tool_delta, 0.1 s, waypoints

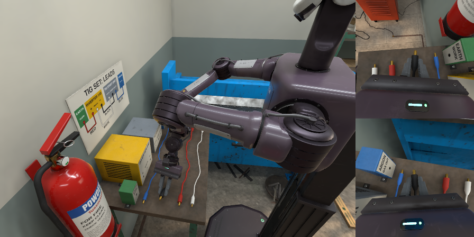R -10 695 946, -9 79 61, 99 3 12, 17. L -69 695 457, -23 79 -56, -94 -3 35, 17. Base. Camera 756, -1 57 82, 100 1 0

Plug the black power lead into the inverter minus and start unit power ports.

R509495484512499488483 L506510483486499513483 B500499500
